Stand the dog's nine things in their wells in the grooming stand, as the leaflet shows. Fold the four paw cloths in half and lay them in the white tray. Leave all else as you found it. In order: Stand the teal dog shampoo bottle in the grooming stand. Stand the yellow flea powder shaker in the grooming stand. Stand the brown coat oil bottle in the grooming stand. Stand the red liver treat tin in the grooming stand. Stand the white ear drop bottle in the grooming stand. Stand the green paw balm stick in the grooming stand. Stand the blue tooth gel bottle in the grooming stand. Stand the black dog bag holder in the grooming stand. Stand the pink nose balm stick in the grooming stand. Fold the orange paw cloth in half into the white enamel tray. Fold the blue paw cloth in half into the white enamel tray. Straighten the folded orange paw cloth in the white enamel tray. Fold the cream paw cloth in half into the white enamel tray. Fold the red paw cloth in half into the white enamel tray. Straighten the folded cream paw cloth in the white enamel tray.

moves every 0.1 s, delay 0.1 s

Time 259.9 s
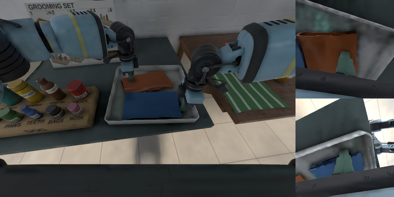C554 R534593304499599488495488401000e602512284 L478592349504600499496501600000e418525299 E500554

L503502510500506500500
L503502508500505500500
L502502506501504500500
hold
hold
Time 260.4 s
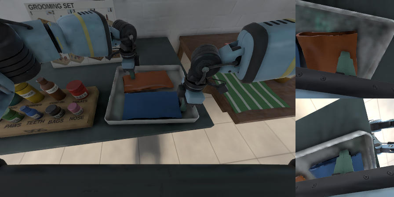C554 R534593304499599488495488401000e602512284 L479592352504600500504500600000e421526299 E500554

L500502501
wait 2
L501502502499501500500
L502502505499502500500
L503502508500503500500
L504502509500505500500
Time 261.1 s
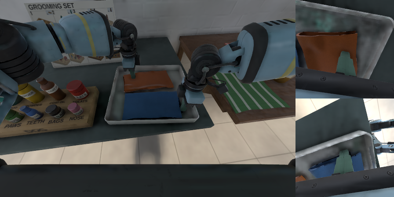C554 R534593304499599488495488401000e602512284 L480592354504600499507501600000e424527300 E500554

L504502510500505501500
L505502510500505501500
L505502509500505500500
L504502508500505500500
L503502506500504500500
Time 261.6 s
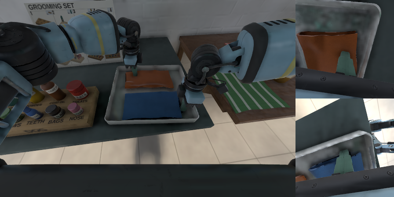C554 R534593304499599488495488401000e602512284 L482592359503600499516501599000e431529301 E500554

L503502505500503500500
hold
hold
hold
R501493500500499500500 L501493500501499499500
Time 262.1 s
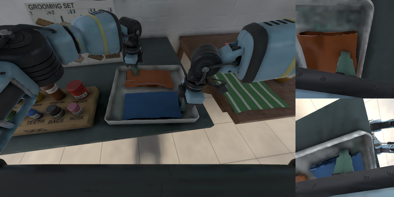C554 R534593304499599488495488401000e602512284 L483592360503600499519501598000e433530301 E500554

R501484501501499500500 L501483500501498498500
R500474503502498501500 L499471496500497497500
R499469503502498501500e506496494 L497466492500496498500
R499478503e505500497 L497477495500497499500
L499493498
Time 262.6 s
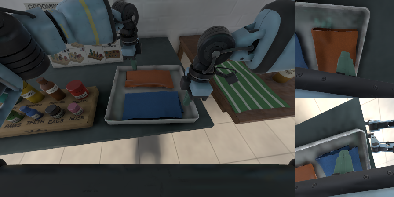C554 R534581305498600491497491400000e605509282 L482579358506600500513499599000e428523300 E500554

hold
hold
R496485506502499502540 L497484491500497499540
R493470513503498504540 L494469482500495498540
R492464516503499504540 L491463478500495498540e475474490
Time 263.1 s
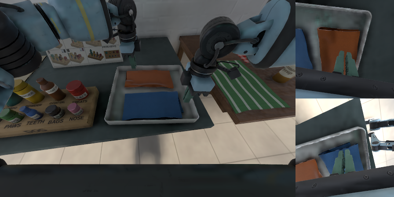C554 R533575308495600493499493400018e605508281 L481573354508600500509499600021e422519298 E500554

R492466516503500503540 L492467477499496499539
R492468518503500502527e494498503 L493468476499496499500
R491469519502499502500 L493469474500497499500
R489471519502500502500 L492471472500497499500
R488470519503500501500 L492473471
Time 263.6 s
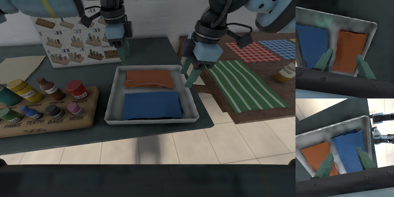C554 R528557318491600497500497400060e601504282 L476555340510600500502499600060e410507292 E500554

R488474519502500501500 L492476472499498500500
R489478518 L493480475
R491484515501500500500 L495486480
R493488510 L496490485
R496494505 L498495492
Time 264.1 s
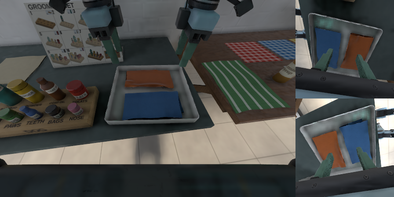C554 R522545326490600500500500400060e592501285 L472545328510600500500500600060e402502286 E500554

hold
hold
hold
L500500500
hold
B500502500
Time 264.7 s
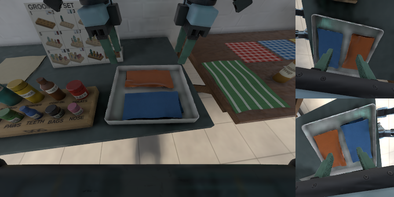C554 R522545327490600500500500400060e592500285 L472545327510600500501500600060e402501286 E500554

B501504500
B501506501
B501508501
R500500500 B501510501
B502512501
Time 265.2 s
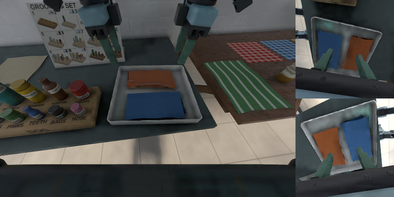C554 R522545327490600500500500400060e592500285 L472545327510600500501500600060e402501286 E500554

B502513501
B502515502
B502517502
B503519502
B503521502
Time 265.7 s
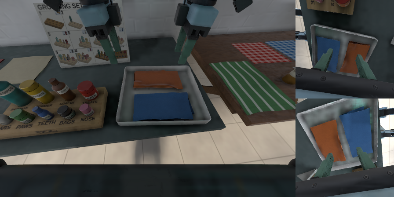C554 R522545327490600500500500400060e592500285 L472545327510600500501500600060e402501286 E500554

B503523502
B503524502
B503526503
B504527503
B504529503
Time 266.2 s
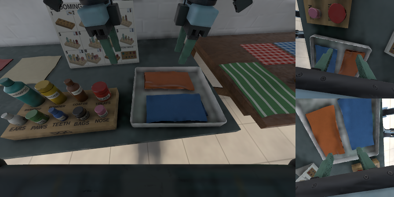C554 R522545327490600500500500400060e592500285 L472545327510600500501500600060e402501286 E500554

B504530503
B504531503
B505533503
B505534503
B505535504
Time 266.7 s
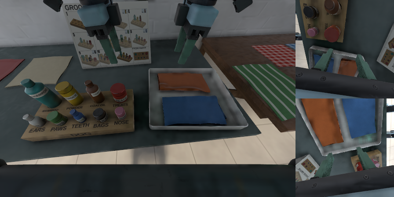C554 R522545327490600500500500400060e592500285 L472545327510600500501500600060e402501286 E500554

B504536504
B505536504
B505537503
B505538504
B505539504
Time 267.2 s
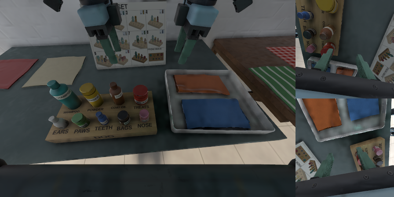C554 R522545327490600500500500400060e592500285 L472545327510600500501500600060e402501286 E500554

B505539504
B505540504
B506540504
B506540504
B506540504
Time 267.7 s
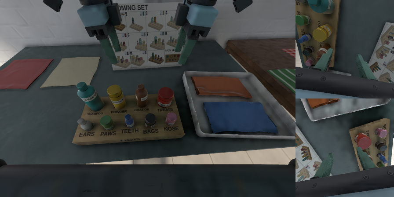C554 R522545327490600500500500400060e592500285 L472545327510600500501500600060e402501286 E500554

B505540504
B505540504
B505540504
B506540504
B506540504
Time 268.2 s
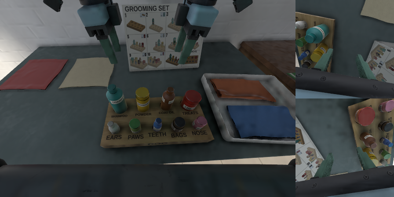C554 R522545327490600500500500400060e592500285 L472545327510600500501500600060e402501286 E500554

B505539504
B505538504
B505537504
B505537503
B505536503
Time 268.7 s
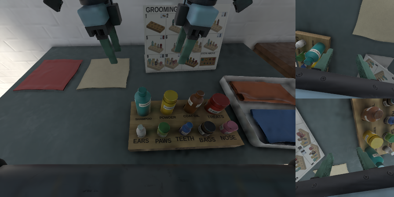C554 R522545327490600500500500400060e592500285 L472545327510600500501500600060e402501286 E500554

B505535503
B504534504
B504533504
B504532503
B504531503
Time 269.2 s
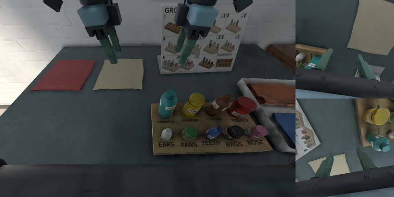C554 R522545327490600500500500400060e592500285 L472545327510600500501500600060e402501286 E500554

B504529503
B504527503
B504526502
B504525502
B503523502
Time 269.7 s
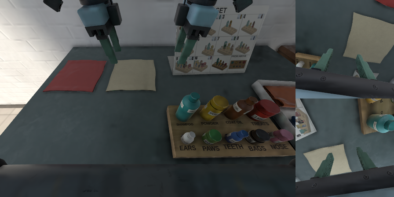C554 R522545327490600500500500400060e592500285 L472545327510600500501500600060e402501286 E500554

B503521503
B503520502
B502518502
B502516501
B502514501
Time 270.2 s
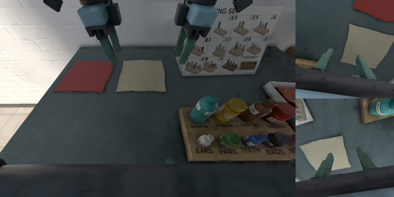C554 R522545327490600500500500400060e592500285 L472545327510600500501500600060e402501286 E500554

B502512501
B501510502
B501508501
B501507500
B501505500
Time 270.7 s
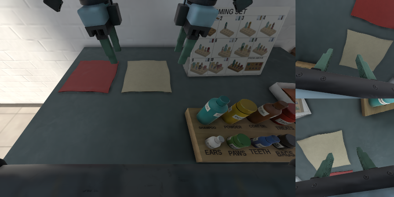C554 R522545327490600500500500400060e592500285 L472545327510600500501500600060e402501286 E500554

hold
hold
hold
R500502508 L500502508
R500505517 L499505517
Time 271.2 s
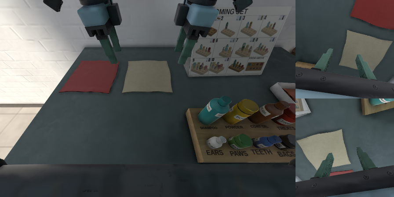C554 R522545328490599500500500400060e591501286 L472545329510600500501500600060e403502287 E500554

R500509527 L498509526
R500512534 L498512533
R500515536 L499515535500499500500
R500517535 L499517534
R501519533 L498519533
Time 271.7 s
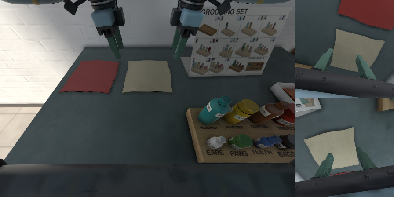C554 R522552345490599499500499400060e582507292 L472552345510599499500501600060e411508292 E500554

R500521531501499500500 L498521531
R500524529 L499525528
R500528526 L499528525
R500532519 L499532519
R500535513 L500535512501499500500
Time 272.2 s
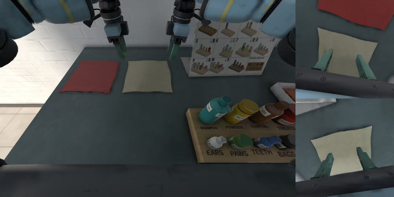C554 R522566360490599500501500400060e572517297 L471566360510599499500501600060e420518297 E500554

R500537506e498515504 L500537505e499513503
R501538501 L500537501e497514503
R501535499 L500534499e496516502
R500531499 L500531499e497514502
R500523499 L499523499
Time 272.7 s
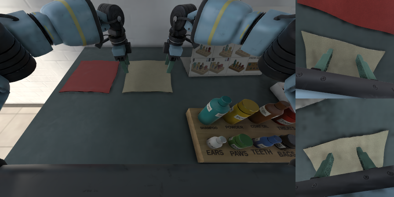C554 R522586361490599500501500400060e573526299 L472586361510599500499500600060e419526299 E500554

R500517498 L500517498
R500509499 L500508499
hold
hold
L500500500
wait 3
R499499500
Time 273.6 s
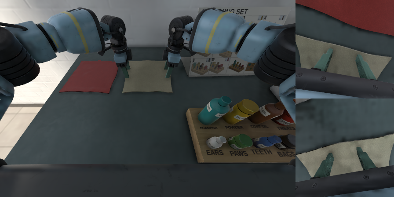C554 R522590361490599500501500400060e573528299 L471590361510599500499500600060e419528299 E500554

hold
hold
hold
R500504500 L500503500500501501500
R500507500500500499500 L499507500
R500508500 L499508500
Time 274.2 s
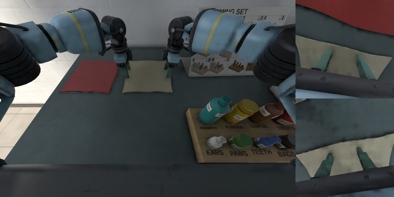C554 R522592361490600500501500400060e573528299 L471592361510600500500500600060e419529299 E500554

R500506500 L499506500
R500504499 L500504500
R500503500 L500503500
R500503500 L500502500
R500503500 L500502500
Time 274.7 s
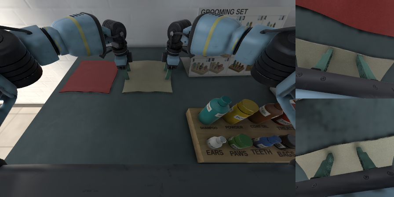C554 R522593361490600500501500400060e573529300 L471594361510600500500500600060e419530300 E500554

hold
hold
R500503500499500500494 L500502500500500500494
hold
R500503500500500500496
L500502500500500500496
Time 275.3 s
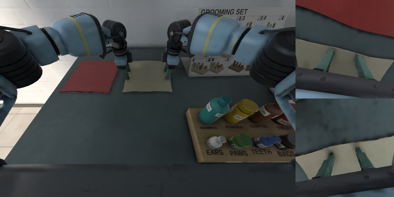C554 R522593361491600500501500400051e573530300 L471594361510600500500500600054e419530300 E500554

hold
hold
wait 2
R501503500499500500494 L500502501500500500494
hold
R500503500500500500494 L500502501500500500495
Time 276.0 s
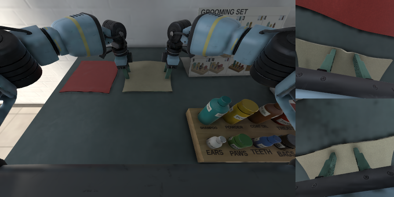C554 R522593361491600500501500400045e572530300 L471594361510600500500500600045e419530300 E500554

hold
L500502500
hold
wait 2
R500503500500500500494 L500502500499500500494
hold
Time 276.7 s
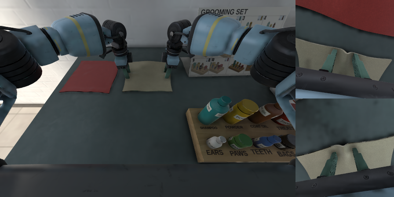C554 R522593361491600500501500400035e573529300 L471594361510600500500500600040e419530300 E500554

R501503500499500500495
L500502501500500500495
hold
R500503500500500500500
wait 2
R501503500500500500494 L500502500500500500494
